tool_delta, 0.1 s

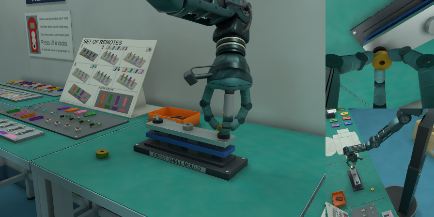R 137 212 655, 0 99 11, 14 -11 98, 22, tips 0 -17 149, 20 11 151, -16 9 150. Base. Camera 313, 0 25 97, 100 0 0

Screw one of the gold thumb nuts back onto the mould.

R501498500499495555508t501531480i455475456m542482463 B500500500
